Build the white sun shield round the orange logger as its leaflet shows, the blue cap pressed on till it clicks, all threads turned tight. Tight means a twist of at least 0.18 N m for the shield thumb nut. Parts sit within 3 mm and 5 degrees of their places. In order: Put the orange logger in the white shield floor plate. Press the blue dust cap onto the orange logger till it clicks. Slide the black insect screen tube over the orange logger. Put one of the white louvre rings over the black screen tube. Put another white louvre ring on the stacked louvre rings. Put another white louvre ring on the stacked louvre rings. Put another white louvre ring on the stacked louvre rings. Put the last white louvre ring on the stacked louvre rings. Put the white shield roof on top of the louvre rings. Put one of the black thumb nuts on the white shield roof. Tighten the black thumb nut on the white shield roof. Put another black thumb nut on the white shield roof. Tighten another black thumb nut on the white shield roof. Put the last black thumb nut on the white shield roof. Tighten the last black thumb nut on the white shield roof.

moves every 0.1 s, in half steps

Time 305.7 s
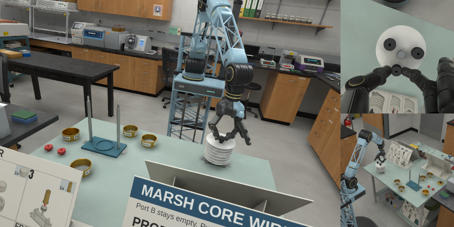C526 R571615442500600500599500489020t500476675i530600675m500518677r470605672e550478534

R499500502500600500500r500501499
R499500502500600500500r500498501
R499500502500602500500t500506498i500502499m500491497r500498501
R501500503500602500500t500501500i500496503m500498500r500499501
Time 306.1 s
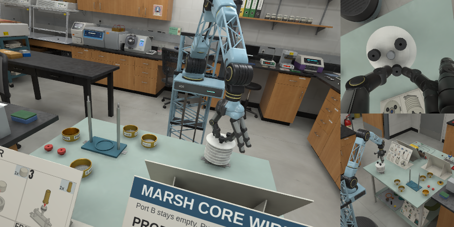C526 R571615442500600500568500426020t500476675i530605672m500519677r470603673e558477535

R501500503500582500500t500499500i500495503m500499500
R501500503500514500500t500498500m500500499
R499502502500444500500m500500499e485500498
R497502501500406500500t500498500
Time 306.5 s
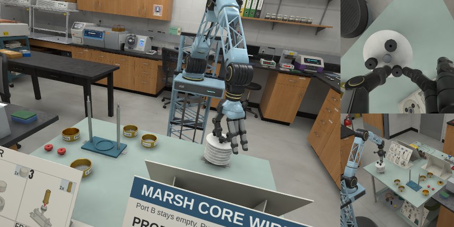C526 R571615442500600500556500417024t500475675i530600675m500522677r470603673e560477535

R497500501500400500500i500506496m500501500r500505497
R499498502500400500500t500499500m500501500
R500498500500400500500r500504497
R500500500500400500500i500512493r500505496
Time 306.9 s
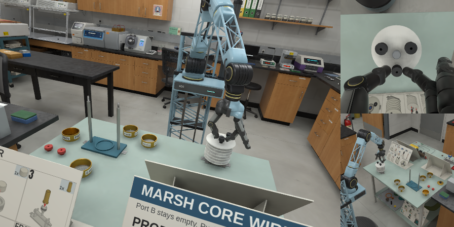C526 R571615442500600500596500473026t500473676i530601675m500523677r470607671e552477534

R500500500500400500500i500517488m500501501r500507495
R500500500500400500500i500522483m500499501r500517487
R500500500500400500500m500500501
R500500500500418500500t500505499i500510491m500494498r500507494
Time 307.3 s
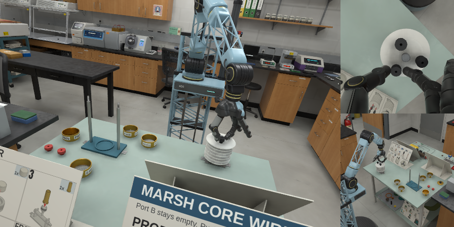C526 R571615442500600500590500543027t500473676i530617664m500523678r470622660e543479533

R500500500500486500500t500509498i500503498m500488496r500498502
R502500501500558500500t500512497i500497502m500484494r500493506
R503500499500596500500i500494504r500491507
R502500501498602499500t500512497i500493505m500485495r500491507
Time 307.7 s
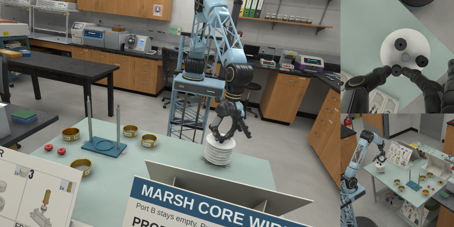C526 R571615442500600500597500524021t500475676i530615665m500519677r470617664e545479533

R500500500498602499500t500512496i500492505m500486495r500493505
R500498500500600500500i500492505r500495504
R500500500502600501500i500492505m500485494
R500500500500600500500i500492505
